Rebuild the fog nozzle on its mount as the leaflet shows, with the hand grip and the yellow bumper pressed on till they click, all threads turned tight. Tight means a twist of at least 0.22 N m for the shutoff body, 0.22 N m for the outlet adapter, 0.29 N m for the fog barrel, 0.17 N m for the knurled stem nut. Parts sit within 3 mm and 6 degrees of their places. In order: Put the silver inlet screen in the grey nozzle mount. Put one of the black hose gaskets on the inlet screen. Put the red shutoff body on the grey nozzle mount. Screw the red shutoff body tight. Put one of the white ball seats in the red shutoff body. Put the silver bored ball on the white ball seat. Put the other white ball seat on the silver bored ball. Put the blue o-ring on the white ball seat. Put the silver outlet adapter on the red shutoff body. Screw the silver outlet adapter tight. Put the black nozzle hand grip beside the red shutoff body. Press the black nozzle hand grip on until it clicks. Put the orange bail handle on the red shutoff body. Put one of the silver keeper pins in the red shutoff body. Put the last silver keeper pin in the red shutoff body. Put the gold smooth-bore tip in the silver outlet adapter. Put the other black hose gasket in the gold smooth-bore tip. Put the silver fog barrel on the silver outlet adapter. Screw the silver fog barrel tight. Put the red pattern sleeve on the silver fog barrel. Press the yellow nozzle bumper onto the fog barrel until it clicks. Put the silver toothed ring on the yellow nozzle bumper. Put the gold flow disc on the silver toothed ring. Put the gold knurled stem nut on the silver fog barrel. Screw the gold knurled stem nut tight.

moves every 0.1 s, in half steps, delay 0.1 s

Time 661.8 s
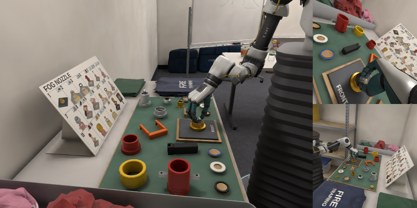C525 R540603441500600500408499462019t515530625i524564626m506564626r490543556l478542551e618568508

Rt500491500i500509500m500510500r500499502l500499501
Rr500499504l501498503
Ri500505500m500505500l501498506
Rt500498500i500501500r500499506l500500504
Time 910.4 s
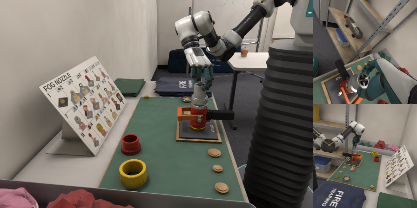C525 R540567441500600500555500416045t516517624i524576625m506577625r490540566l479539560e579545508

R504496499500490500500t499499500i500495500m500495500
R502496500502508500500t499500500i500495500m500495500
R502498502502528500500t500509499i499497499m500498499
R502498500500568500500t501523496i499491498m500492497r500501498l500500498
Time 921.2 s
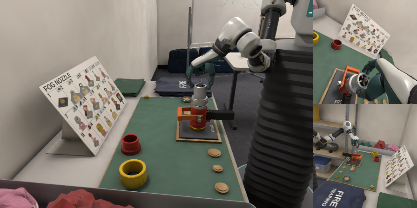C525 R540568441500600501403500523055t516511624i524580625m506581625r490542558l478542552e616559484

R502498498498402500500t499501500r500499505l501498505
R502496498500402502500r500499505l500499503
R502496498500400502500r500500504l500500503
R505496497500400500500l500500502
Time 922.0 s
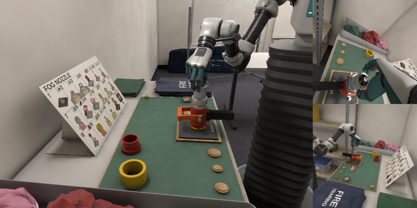C525 R540568441499600501460500408052t515513625i524580625m507580625r490540566l479539559e593558515

R502496500498444500500t500504500i500495500m500496500r500501500l500500501
R502498500498484498500t500499500r500500501l500500501
R500496498500506498500i500500501m500496501r500500501l500500501
R502498498500516500500i500502500
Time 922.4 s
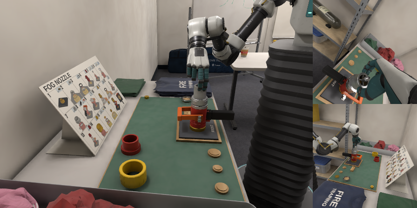C525 R540568441500600500491500400045t516516624i524575625m506576625r490540566l479539560e588554518

R500498498500544500500m500496500
R500498500500576500500t500513498i499493499m500495498r500500498l501500499
R502498500500594500500t502527495i499486498m500490497r500500497l501500497
R504498501500600500500t504537489i498482496m499485494r500500497
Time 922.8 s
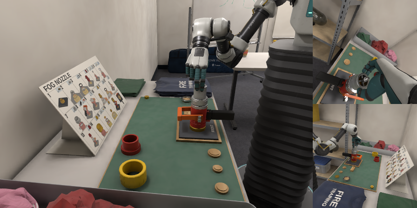C525 R540568441500600500455500411042t514516624i523574625m506573625r490540565l479539559e598560512

R504496501502600500500t505535490m499485495r500500497l501500497
R502496500502600500500t506536489i498481495m499483494r500500497l501500498
R502498500502600500500t506535489r500500497l500500498
R502498500502600500500r500500497l500500498
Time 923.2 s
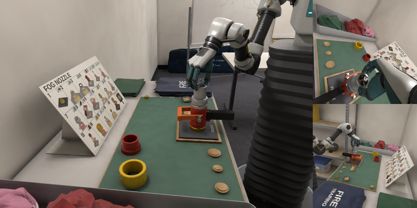C525 R540568441500600500409500460040t514518624i523573625m506573625r490540562l479539556e613562494

R502498500502600500500t505534490i498482496m500484495r500500497l500500498
R502498500502598500500
R502498500502598500500t505531491i498484496m500486495r500501498l500501498
R502498500502594500500t505529492i499485497m499487496
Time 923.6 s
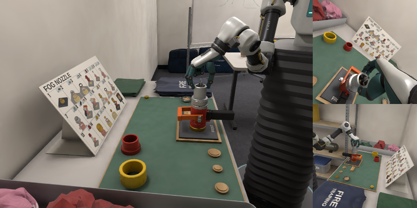C525 R540568441500600500404500527040t514518624i523573625m506572625r490540559l479540553e615557481

R502496500502564500500t505527493i499486497m499488496r500501498l500501498
Rt504526494i499487497m500489497r499501499l500501499
Rt504525494r499501499l500501499
Rt504524494i498488497m500490497r499501499
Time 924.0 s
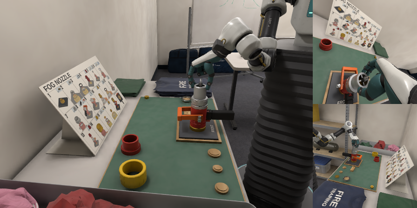C525 R540568441500600500420500560040t515518624i524573625m506572625r490541557l478541551e613554476

Rt503518497i499491499m499492498
R502498500500496500500t501506499i500497499m500497499
R502498500500494500500t500499500i500501500m500501500r500499501
R502498498500492500500t500497500i500503500m500503500
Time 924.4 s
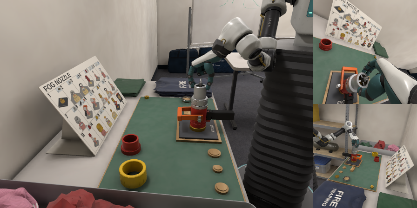C525 R540568441500600500419500558042t515516624i524574625m506573625r490542556l478541551e613554477

R502498498500484500500t500496500i500505500m500505500
R502498498500450500500t500493500i500509500m500510500r500500504l500500503
R502496500500412500500t500496500i500506500m500507500r500499504l500499504
R504496501500390500500r500500507l501498506
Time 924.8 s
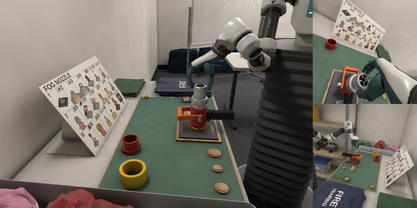C525 R540568441501600501407500537055t515510624i524581625m506581625r490541559l478541553e615558482

R504494501500386502500t500501500r500500505
R504496499498388502500l500500502
R502496498498390500500t500506500i500495500m500495500r500500502l500500502
R502496498500394500500t500503500i500498500m500498500
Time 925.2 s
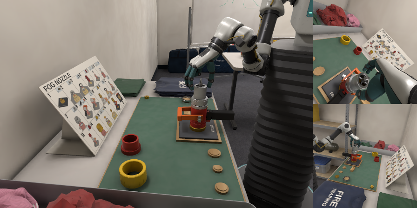C525 R540568441500600500408500460057t515511624i524582625m506582625r490540565l478540558e610563498

R505496497500396500500t500501500
R506498499500428500500t500504500i500495500m500495500
Ri500495500m500495500
R502496498498500498500t500505500i500495500m500495500
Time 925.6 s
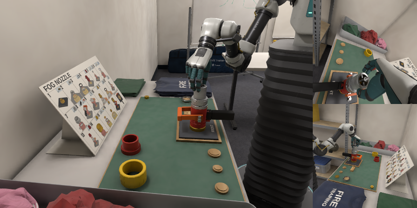C525 R540568441499600501447500415047t515515624i524577625m506577625r490540566l478540559e599561511

R502496498498510498500t501500500i500495500m500495500
R502498498500530500500t501509499m500496499
R502498500500556500500t502523495i499490498m500491497r500500497l501500498
R502498500500574500500t504536490i498485496m500486495
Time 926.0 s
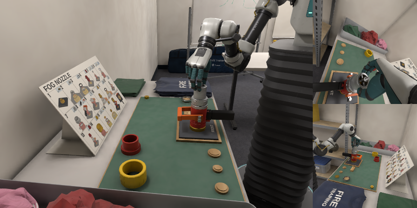C525 R540568440500600500436500423042t514516624i524574626m506574625r490540566l478539559e603562506

R500496500500580500500t504535489i498484496m500485495r500500497l501500497
R500496500502558500500t505536489i498482496m499483495r500500497
R500496502502530500500t509536489l500500498
R500496502t512535489i497484496m499482494r500500497l500500498
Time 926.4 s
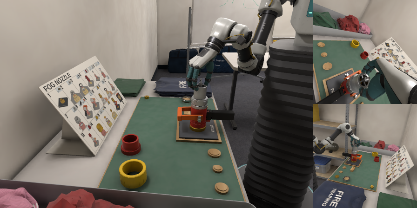C525 R540568440500600500409500459039t509519624i525572625m507574625r490540562l479540556e611563496

Rt511532491i497486496m499484495l500501498
Rt509527493i497488497m499488496r500501497l500501498
R502496498502512500500t506523495i498490498m499490497r500501497l500501498
R505496497500528500500t503521496i498490498m500491498l500501498
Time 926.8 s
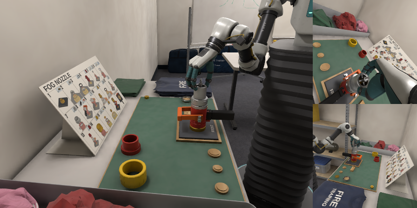C525 R540568441500600500408500461040t516518624i524573625m506573625r490540559l478541553e612562495

R505496497500526502500r500501498l500501498
R504496499500514502500
Rt505523495i498489498m500490497r500501499
Rt505527493i498487497m500488496r500502499
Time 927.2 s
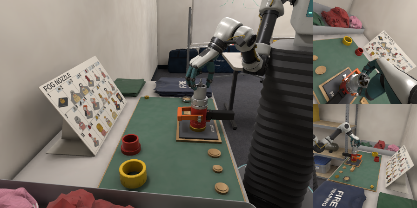C525 R540568441500600500403500474041t514518624i524573625m506573625r490541556l478542551e614562492

Rt505530492i498485496m500486495
R504496499500512500500t505531491
R504496499500528500500t505533491i498484496m500485495
R504496499500538500500
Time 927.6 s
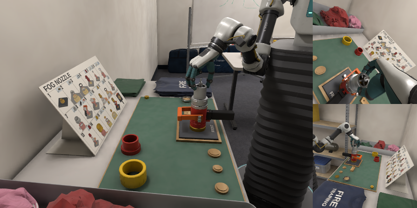C525 R540568441500600500402500479040t514518624i524573625m506573625r490543556l478542551e615562490

R504496501500540500500t508531491
R504496501500530500500t511529492i497486497m499485495
R503496503t514526494i497488497m499487496
R503496505502506500500t516524495i497489498
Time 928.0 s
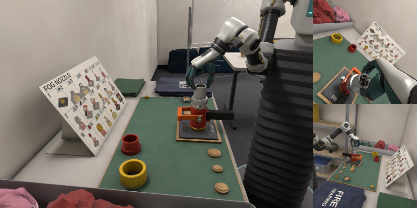C525 R540568440500600500400500501040t507519624i525572625m507575625r490543556l478542551e616560486

Rt517522495i498490498
Rt512522495m498487496
R503496503500504500500t509523495
R503496503500514500500t508526493i497488497m498485495
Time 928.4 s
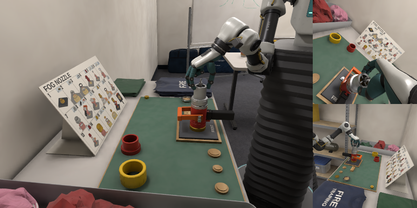C525 R540568440500600500400500501040t515519624i524572625m507575625r490543556l478542551e616560486

R504496501500530500500t508528493i497487497m499484495
R504496499500528500500t508529492i497486497
R504496501500516500500
Rt511528492
